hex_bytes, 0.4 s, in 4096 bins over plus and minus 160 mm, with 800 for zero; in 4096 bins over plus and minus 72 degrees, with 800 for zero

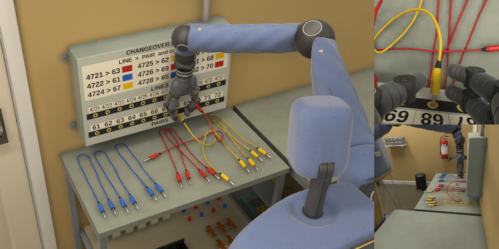R 17 1164 1625, -2 100 4, -86 0 -51, 24, tips 0 -24 177, 15 22 178, -15 22 178. Base. Camera 1312, 2 60 80, 100 -3 0

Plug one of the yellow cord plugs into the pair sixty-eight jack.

80C8028E67FD6F17EEDB180080D7FC8007F18018007F48018008007FF
